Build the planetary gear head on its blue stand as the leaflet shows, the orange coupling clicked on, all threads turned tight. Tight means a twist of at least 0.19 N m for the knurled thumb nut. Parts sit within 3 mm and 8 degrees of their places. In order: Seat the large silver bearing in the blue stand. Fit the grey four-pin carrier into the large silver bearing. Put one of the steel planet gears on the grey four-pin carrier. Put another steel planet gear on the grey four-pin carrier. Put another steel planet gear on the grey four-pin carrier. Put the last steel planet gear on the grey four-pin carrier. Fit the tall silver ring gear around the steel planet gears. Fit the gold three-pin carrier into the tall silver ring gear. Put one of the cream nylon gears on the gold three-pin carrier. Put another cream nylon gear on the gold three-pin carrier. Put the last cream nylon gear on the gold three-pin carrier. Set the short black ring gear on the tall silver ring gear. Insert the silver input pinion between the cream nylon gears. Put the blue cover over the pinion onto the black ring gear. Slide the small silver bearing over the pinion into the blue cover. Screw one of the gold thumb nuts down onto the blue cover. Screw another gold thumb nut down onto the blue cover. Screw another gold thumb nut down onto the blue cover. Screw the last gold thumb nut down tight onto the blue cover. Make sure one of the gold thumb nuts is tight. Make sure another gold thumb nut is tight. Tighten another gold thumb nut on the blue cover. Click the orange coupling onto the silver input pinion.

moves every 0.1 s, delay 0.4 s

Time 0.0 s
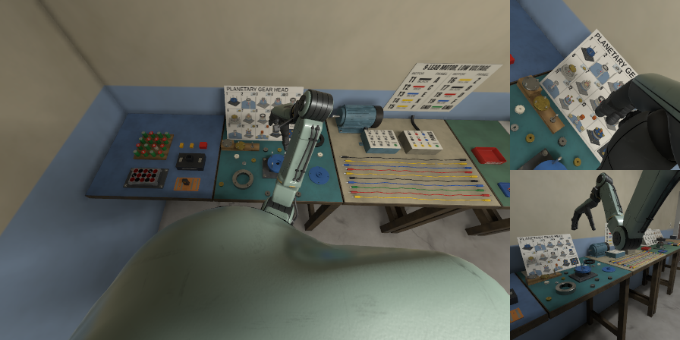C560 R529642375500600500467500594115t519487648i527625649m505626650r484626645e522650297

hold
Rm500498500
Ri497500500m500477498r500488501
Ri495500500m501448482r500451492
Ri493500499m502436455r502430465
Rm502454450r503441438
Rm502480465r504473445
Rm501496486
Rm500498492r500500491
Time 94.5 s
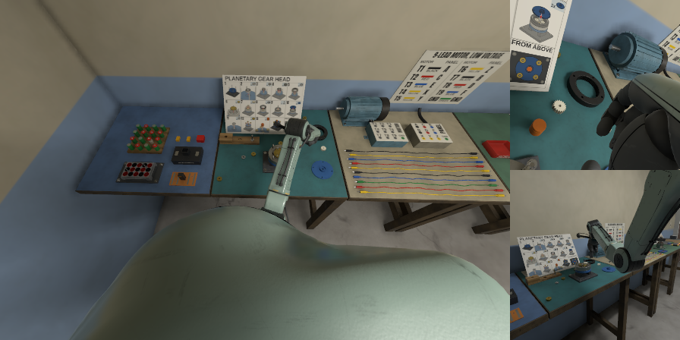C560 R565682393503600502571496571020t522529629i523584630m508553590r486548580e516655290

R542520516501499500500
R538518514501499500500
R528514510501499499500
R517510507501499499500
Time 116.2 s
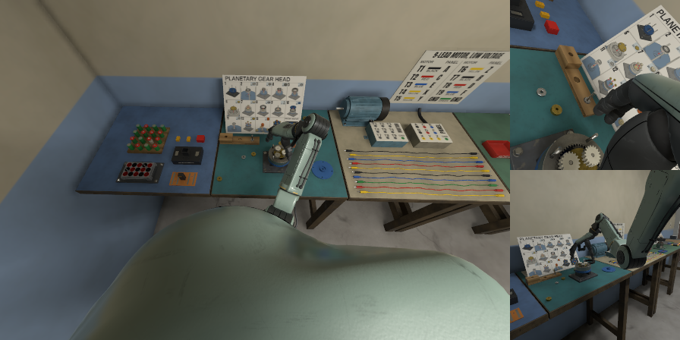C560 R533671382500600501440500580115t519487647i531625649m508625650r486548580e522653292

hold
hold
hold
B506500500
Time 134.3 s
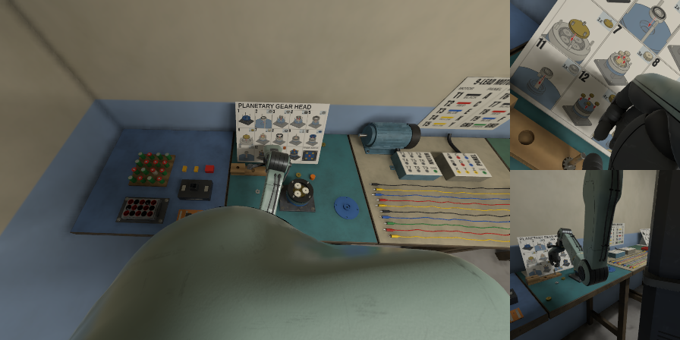C560 R521694372500600504504496600008t522537629i524576630m508552590r486548579e504665260

Rt500502500i500495500
Rt500502500i500495500
Rt500503500i501495500
Rt500504500i501495500
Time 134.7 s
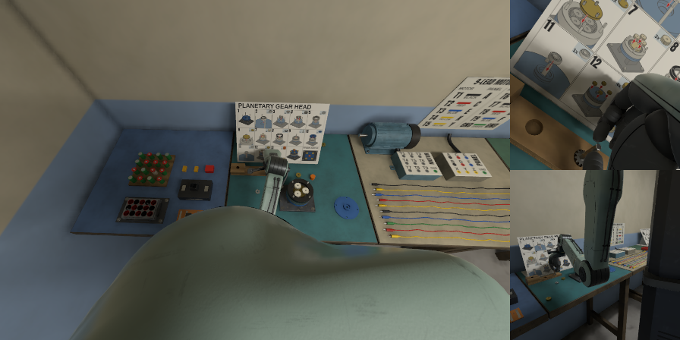C560 R521702372500600503504497600004t523539629i524573630m508552590r486548579e504665259

Rt500501500i500499500
Rt500502498i500498498m500500499
Rt501505496i501495496m500500496r500500497
Rt501508495i502492495
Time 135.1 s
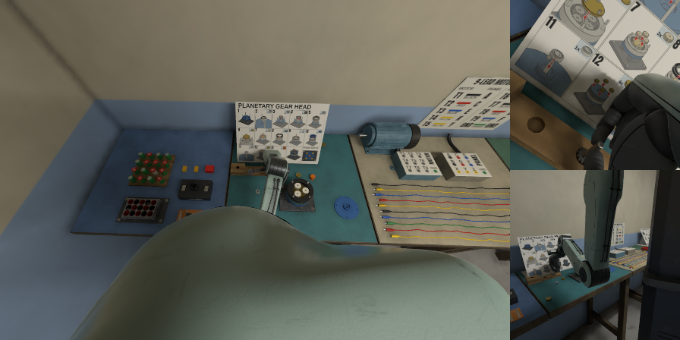C560 R521702372500600504504496600000t523542629i525567631m508552590r486548579e504665258

Rm500500496r500500496
Rt501507498m500500496r500500497
R500494500m500500496r500500497
R500487500m500500496r500500497
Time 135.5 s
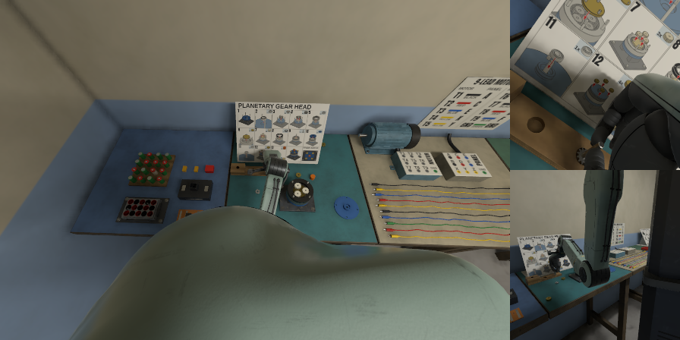C560 R521702372501600504504496600000t523543628i525566630m508552587r486549578e504665258

R505477495t501507497m500500496r500501497
R511468489
R517464482m500500496r500501497
R523465476
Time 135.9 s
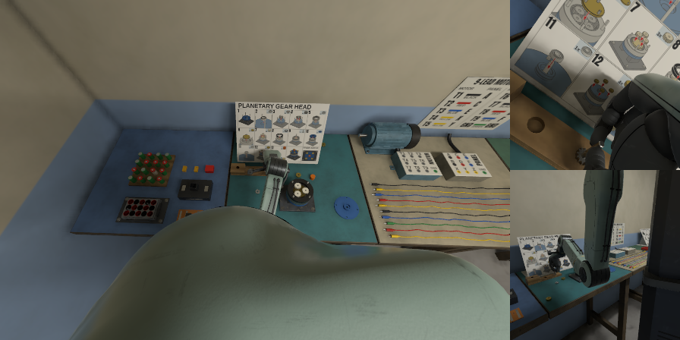C560 R521701372501600504504496600000t523544628i526565630m508552583r487549574e504665258

R526468471499500501500m500501498r500501497
R528471470
R530475468
R531477467m500501499r500501499
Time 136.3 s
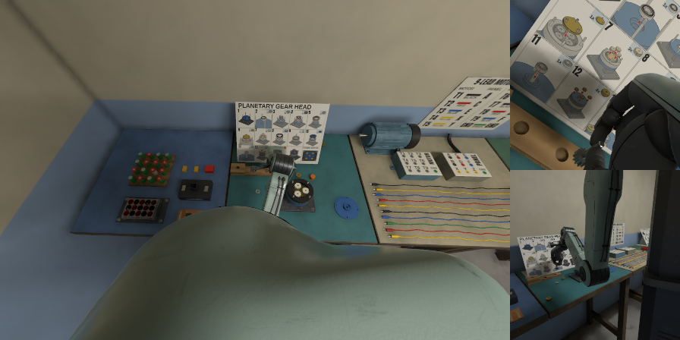C560 R527687366501600504504496600000t522544628i526565630m508552578r486550570e505665258

R532483466
R533489466
R528500470
R521511477
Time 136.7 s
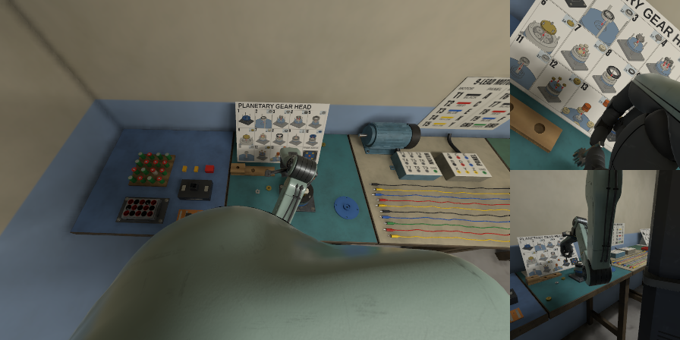C560 R538676354500600505504495600000t522544628i526565630m508553577r486551568e507665257

R513516486
R506516494
R502511498
hold
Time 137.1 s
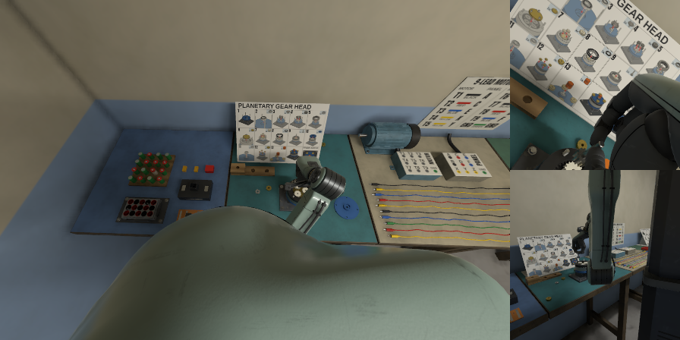C560 R551671340500600505504495600000t522544628i526565630m508554576r486551567e508665255

hold
R500501499503500498500
R500502498506500496500
R499502498
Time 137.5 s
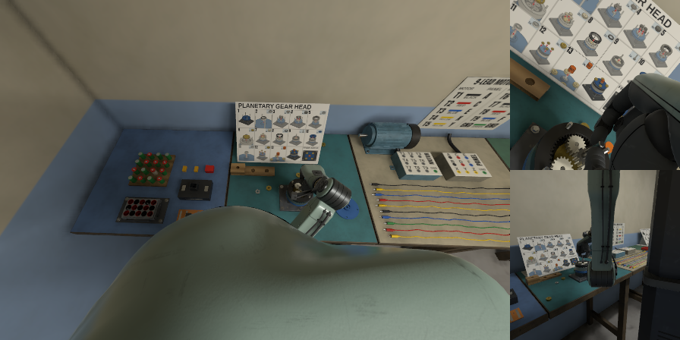C560 R555677336500600504504496600000t522544628i526565630m508554576r486551567e506666252

R499502499
R500504501
R501505501
R500504500
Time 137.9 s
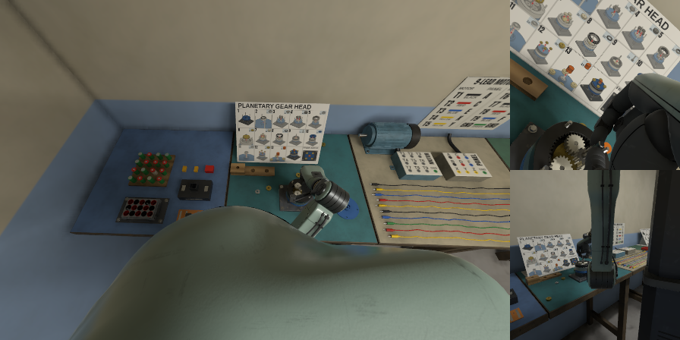C560 R555678335503600508504492600000t522544628i526565630m508554576r486551567e504666249

R499504499
hold
R500501500t502507497
hold
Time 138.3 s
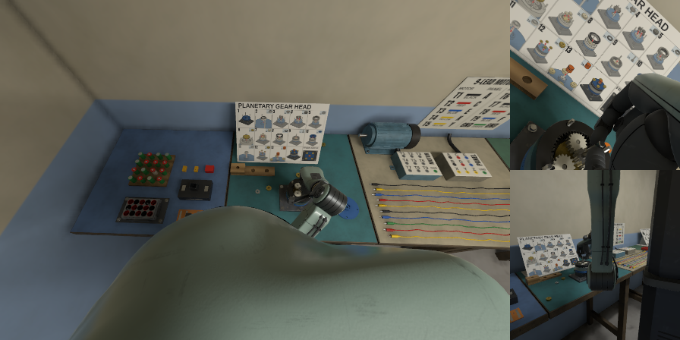C560 R555679336503600509504491600000t522544628i526565630m508554576r486551567e502666248

hold
R500502500t501506498i500494498
R500505500t500502499i500498499
Rt500499500i501500500
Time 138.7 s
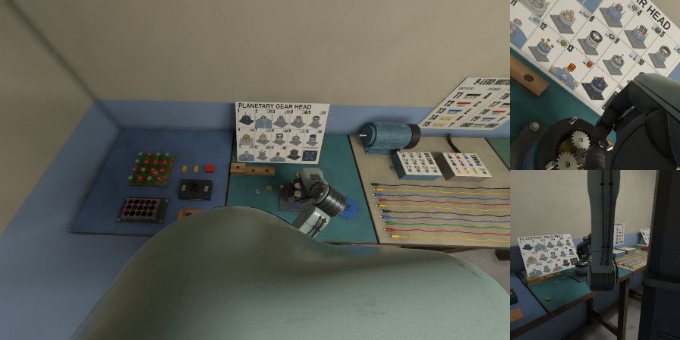C560 R555680336503600509504491600000t522544628i526565630m508554576r486551567e502666248

R500501500i501501500
Rt500499500
Rt500499500i499501500
Rt500497500i499503499
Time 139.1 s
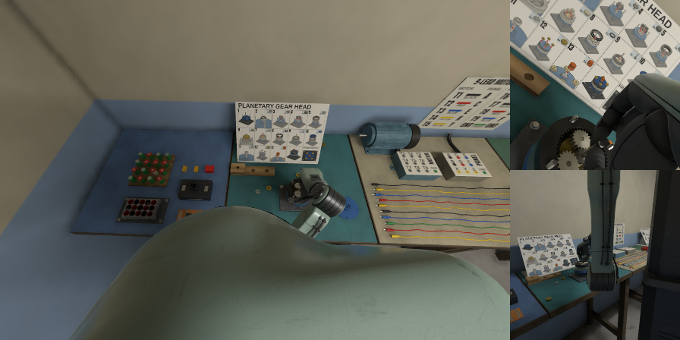C560 R555682336503600509504491600000t523544628i525566630m508554576r486551567e502666247

Rt500494500i499507499m500499504r500499504
Rt500495500i499507500m500498508r500499506
Rt500498501i499504501m500498509r500499506
R500499500t500501501m500500508r500499507
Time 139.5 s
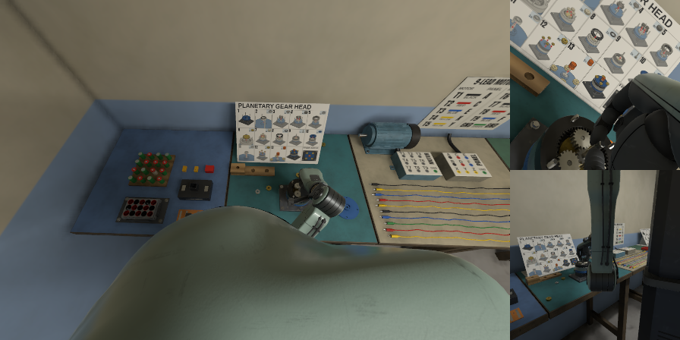C560 R555682336503600509504491600000t522542628i526567631m508554576r486551567e501666247

R500493500m500500506r500499506
R501488500r500499505
R507489499500499500500m500500502
R515493497500497500500t500498500i499502500r500499501
